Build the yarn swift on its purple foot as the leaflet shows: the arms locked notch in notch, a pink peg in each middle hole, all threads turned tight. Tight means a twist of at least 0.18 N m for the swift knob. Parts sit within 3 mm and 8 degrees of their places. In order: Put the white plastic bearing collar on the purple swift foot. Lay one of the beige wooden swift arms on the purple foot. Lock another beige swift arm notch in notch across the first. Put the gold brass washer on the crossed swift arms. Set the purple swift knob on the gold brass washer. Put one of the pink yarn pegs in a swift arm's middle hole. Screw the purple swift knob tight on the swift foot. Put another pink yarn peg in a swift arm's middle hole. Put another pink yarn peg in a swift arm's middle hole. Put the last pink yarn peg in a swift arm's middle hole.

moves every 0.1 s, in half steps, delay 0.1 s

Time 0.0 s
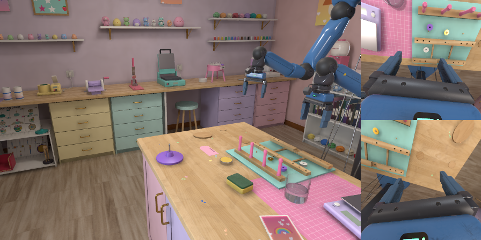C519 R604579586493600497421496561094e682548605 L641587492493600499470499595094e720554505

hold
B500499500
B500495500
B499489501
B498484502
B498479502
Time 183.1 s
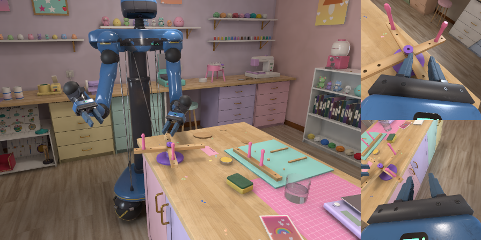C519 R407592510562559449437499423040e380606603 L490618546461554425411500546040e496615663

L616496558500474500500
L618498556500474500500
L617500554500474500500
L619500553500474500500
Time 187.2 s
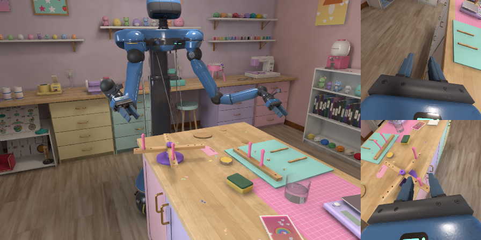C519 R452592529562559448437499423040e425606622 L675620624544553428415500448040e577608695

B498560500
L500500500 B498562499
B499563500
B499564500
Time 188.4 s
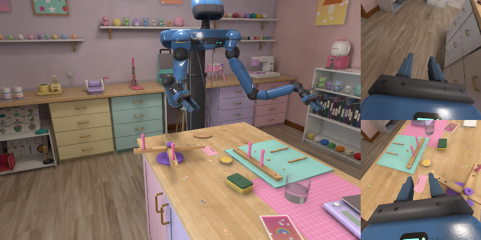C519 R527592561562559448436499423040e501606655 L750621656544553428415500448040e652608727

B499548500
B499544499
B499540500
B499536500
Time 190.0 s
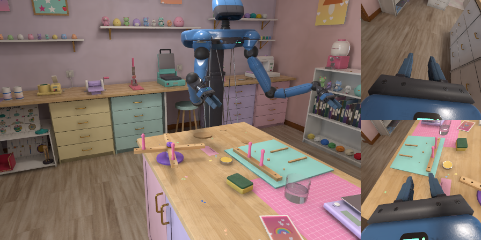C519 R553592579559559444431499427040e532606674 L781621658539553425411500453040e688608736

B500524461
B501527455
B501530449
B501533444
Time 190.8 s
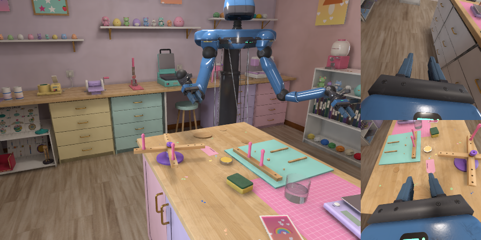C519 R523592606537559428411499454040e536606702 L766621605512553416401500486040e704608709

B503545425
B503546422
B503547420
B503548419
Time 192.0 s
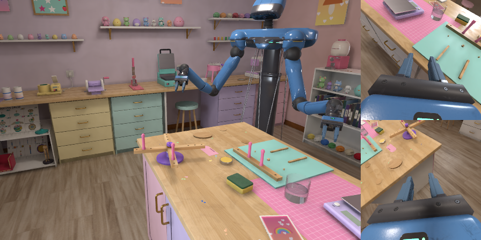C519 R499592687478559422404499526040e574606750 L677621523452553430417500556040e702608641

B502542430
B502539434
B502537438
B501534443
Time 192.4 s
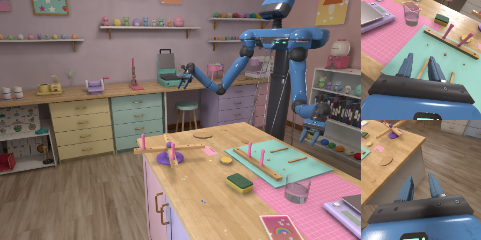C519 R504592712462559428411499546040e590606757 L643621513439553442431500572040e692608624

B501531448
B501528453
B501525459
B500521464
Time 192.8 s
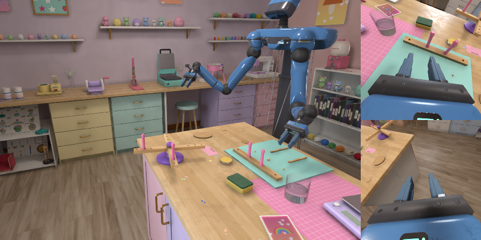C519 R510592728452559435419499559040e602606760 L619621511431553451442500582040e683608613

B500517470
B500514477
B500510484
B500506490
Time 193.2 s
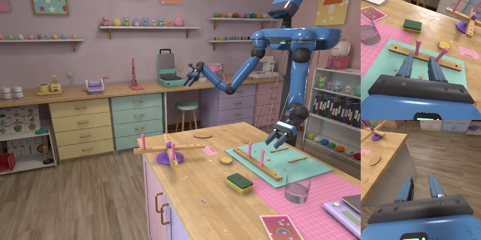C519 R514592735448559438423499564040e607606761 L607621511427553456448500586040e679608609

hold
hold
L500500500
L497510491
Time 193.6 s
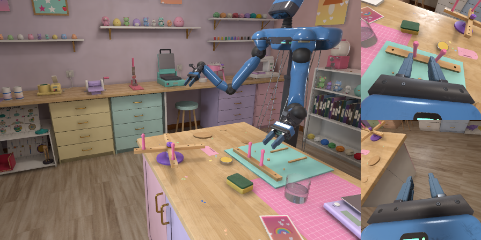C519 R515592736447559439424499565040e609606761 L605621512427553457449500586040e678608608

L493524479500498500500
L488534470499496498500
L482540466
L475532468
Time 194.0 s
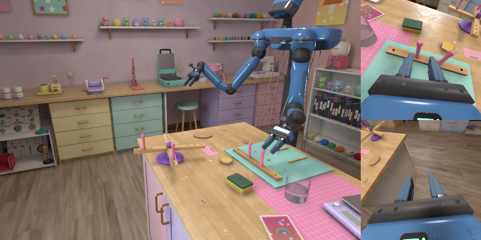C519 R515592736447559439424499565040e609606761 L602628505428554456448500585040e676605604

L470524474500498500500
L470516478
L473512482
L481508487
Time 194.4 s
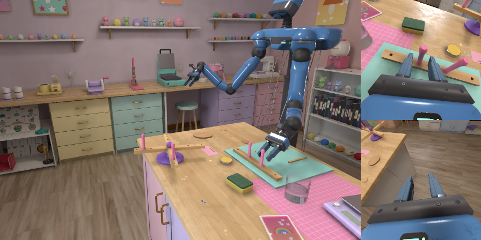C519 R515592736447559439424499565040e609606761 L595632500428554456447500585040e671600599

L489506493
hold
hold
L500500500500500500460
L500500500
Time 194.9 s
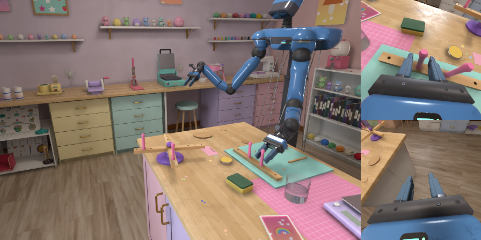C519 R515592736447559439424499565040e609606761 L594633499428554456447500585040e670599597

hold
hold
hold
hold
hold
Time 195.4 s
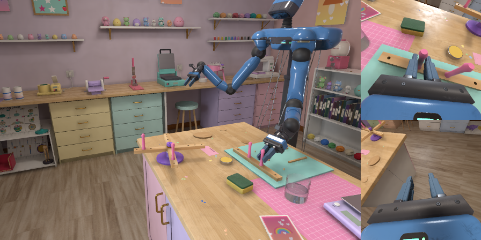C519 R515592736447559439424499565040e609606761 L594633499428554455447500585013e670599597

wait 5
L498500501
hold
hold
L500492500
L501482502
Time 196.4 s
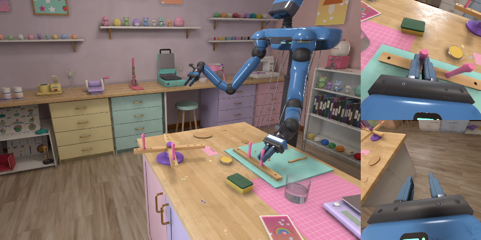C519 R515592736447559439424499565040e609606761 L593633499428554455447500585012e670599597

L501470502
L501462504
L505458515
L510462530500504500500
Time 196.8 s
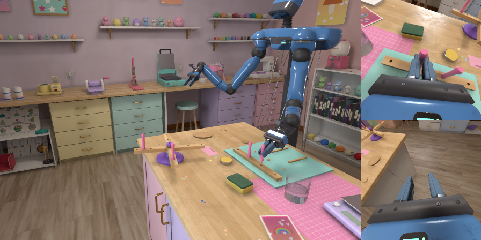C519 R515592736447559439424499565040e609606761 L594625501428554455447500585012e671600599

L508466554500508500500
L503472579500514500500
L492478602500520500500
L482482616500526500500
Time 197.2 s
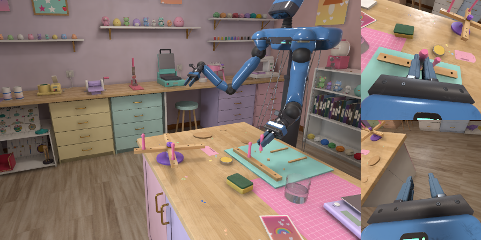C519 R515592736447559439424499565040e608606761 L595619517425554462456501590012e674607608

L472484625500528500500
L464488628501528502500
L460490627501530502500
L457492626501530502500
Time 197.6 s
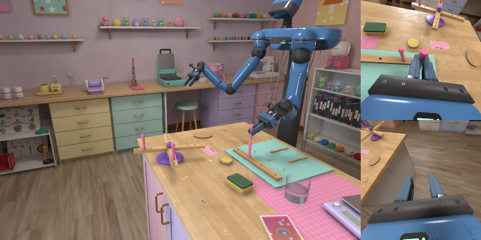C519 R515592736447559439424499565040e609606761 L589616542419554476472501596012e676612618

L456492626502530499500
L456494626502530499500
L455494625501528502500
L453494625501528502500
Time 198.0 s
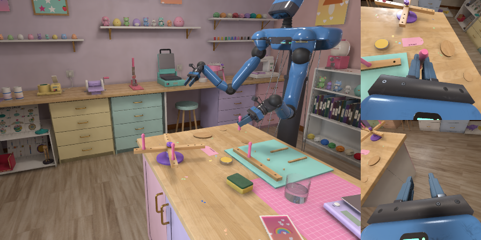C519 R515592736447559439424499565040e608606761 L579614573416554497496500600012e677616630

L453494625500530500500
L451494624500530500500
L451496624500530500500
L451496624501530502500
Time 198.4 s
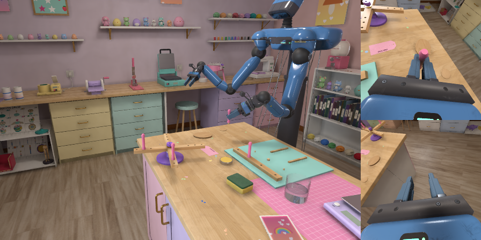C519 R515592736447559439424499565040e609606761 L570613598417554513515501599012e676617634

L452498623503528501500
L452498621502528499500
L450496622500528500500
L450496622501528502500
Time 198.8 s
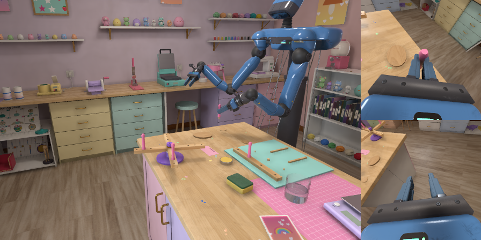C519 R515592736447559439424499565040e609606761 L559613629422554532539500592012e670616639

L449496620501528502500
L449498620500530500500
L449498620500528500500
L451498618502526499500
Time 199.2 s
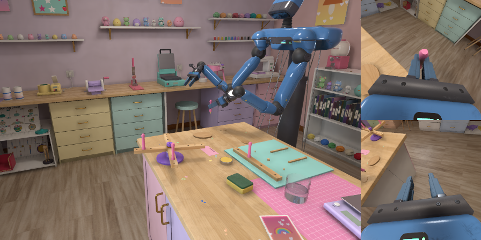C519 R515592736447559439424499565040e609606761 L550613652430554547556500583012e663614642

L452498611503524501500
L456496601501520502500
L465496579500514500500
L477498552500508500500
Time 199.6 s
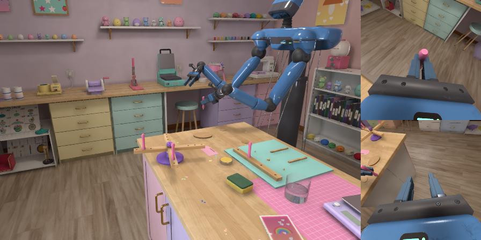C519 R515592736447559439424499565040e609606761 L539612678439553559569500572012e650609648

L489500525
L496498508
hold
hold
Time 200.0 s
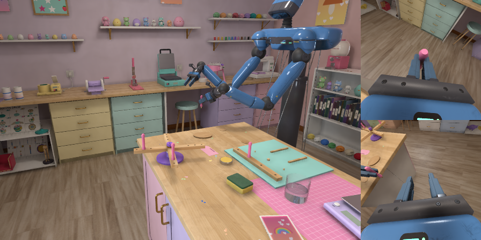C519 R515592736447559439424499565040e609606761 L538612681440553559570500571012e649608649

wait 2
B500499501
B500497505
B500493512
B500488520
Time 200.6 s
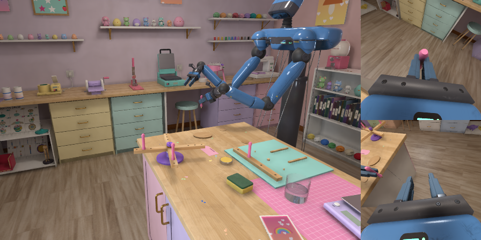C519 R514592736447559438424499565040e608606761 L538612681439553559570500572012e649608649

B501484526
B501480532
B501477538
B501473544
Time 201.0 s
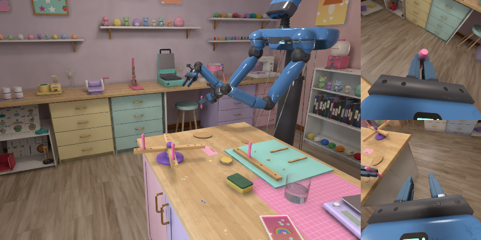C519 R509592726453559434418499557040e599606760 L538612674434553553563500578012e652608653

B502470549
L500500500 B502467555
B502464559
B502461564
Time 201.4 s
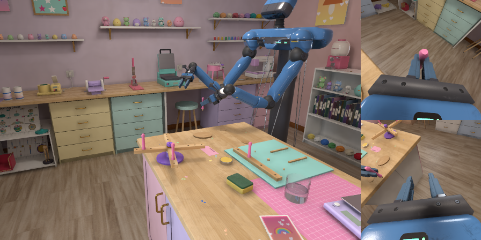C519 R503592709465559427410499543040e585606756 L540612661426553542549500587012e655608660

B503459568
B503457572
B504455575
B504454577
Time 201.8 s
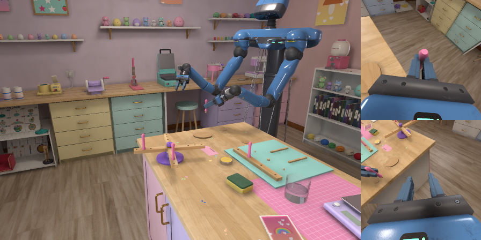C519 R499592684481559421403499523040e569606747 L545612646419553525529500596012e658608669

B504452579
B504451580
B504451581
B504451582
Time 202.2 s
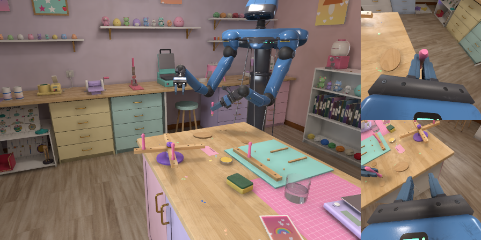C519 R501592655501559419400499498040e553605734 L555612629415553504505500600012e659608680

B504450582
B504450582
B504452580
B504453579
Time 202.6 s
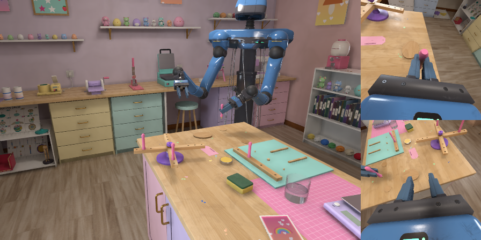C519 R510592627522559422404499473040e540605716 L569612616417553483480500598012e657608691

B504454577
B503455574
B503457571
B503460567
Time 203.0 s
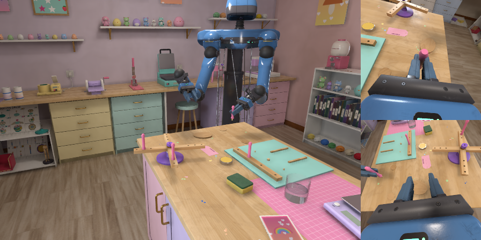C519 R525592604539559429413499451040e533605698 L585612607423553464457500590012e652608701

B502462562
B502465558
B502468554
B501471548
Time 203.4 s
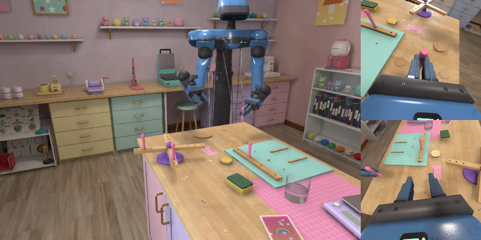C519 R540592588552559438424499435040e531605683 L599612602432553450441500581012e647608707

B501474542
B501478536
B501482531
B500485525
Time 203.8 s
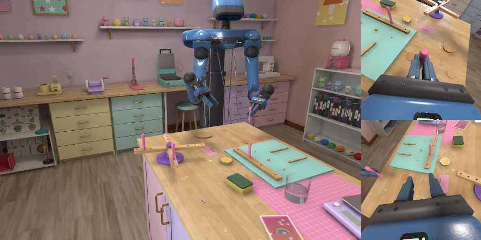C519 R552592579559559445432499426040e531605673 L608612601439553442431500572012e644608711

B500489518
B500493511
hold
B500496501
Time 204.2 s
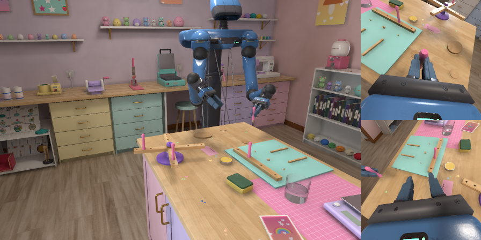C519 R557592577562559448436499423040e531605670 L612612601442553439428500569012e642608712

B501489500
B502480500
B503473500
B504465500
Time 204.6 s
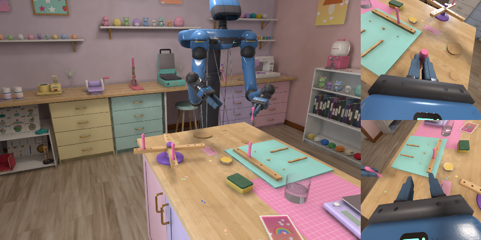C519 R553591574562559448436499423040e524606666 L607612598441553439428500569012e635608708

B505458499
B505452500
B506447500
B506443500
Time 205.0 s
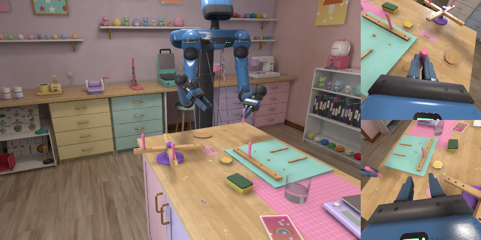C519 R537592566562559448436499423040e511606660 L592612590442553439428500569012e622608701

B506440500
B507438501
B507437500
B507438500
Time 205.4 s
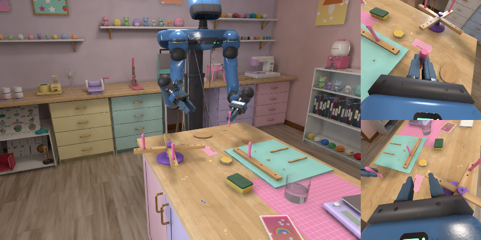C519 R510592552562559448436499423040e481605644 L565612576442553439427500569012e592608686

B507439500
B506441500
B505445500
B506449500
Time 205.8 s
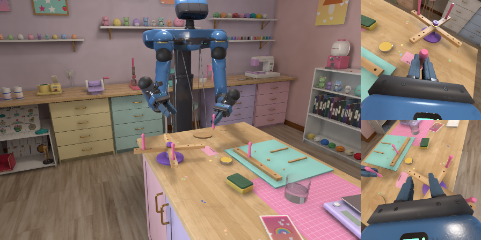C519 R489592541562559448436499423040e463605634 L543612565442553439428500569012e574608676

B505455500
B504462501
B503469500
B503476500
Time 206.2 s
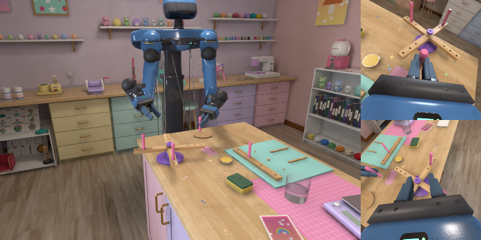C519 R469592530562559448436500423040e441605623 L523612555442553439427500569012e553608665

B502484500
B501492500
hold
hold
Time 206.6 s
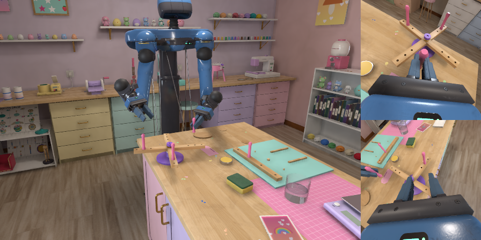C519 R463592528562559448436500423040e437605621 L518612552442553439427500569012e549608663

hold
hold
hold
hold
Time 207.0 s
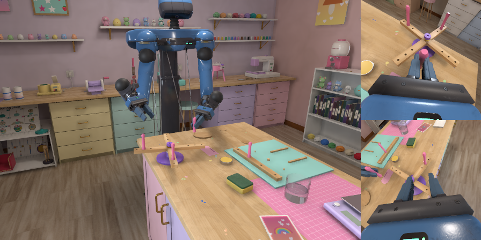C519 R464592528562559448436499423040e438606621 L519612552442553439427500569012e549608663

hold
hold
L502498487500498500500
L501500470500496500500
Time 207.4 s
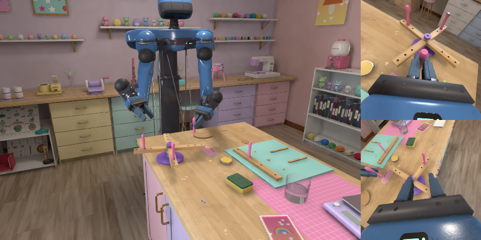C519 R464592528562559448436499423040e438606621 L519612552442553438427500569012e549607662

L501502453502494499500
L503502440502492499500
L505506439500492500500
L503512446500492500500
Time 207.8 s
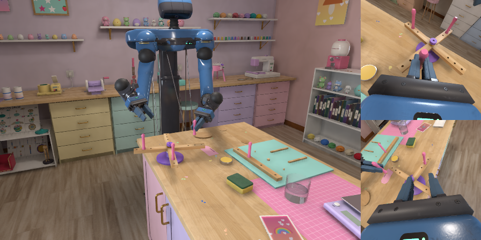C519 R464592528562559448436499423040e438606621 L519613540445554436424499565012e548601654

L502516461499494498500
L501518477499496498500
L501520489
L501518497
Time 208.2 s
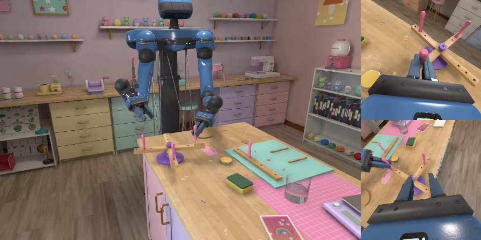C519 R464592528562559448436499423040e438606621 L519616533447554435422500563012e548598650

L501514502
L501510502
hold
hold
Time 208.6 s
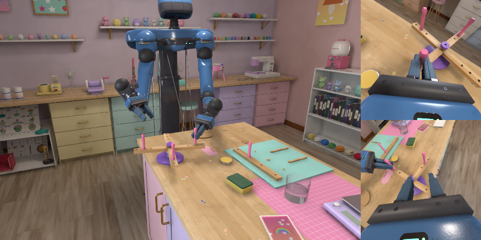C519 R464592528562559448436499423040e438606621 L519620532447554434422500562012e548598650

hold
hold
L501506502
L501510502
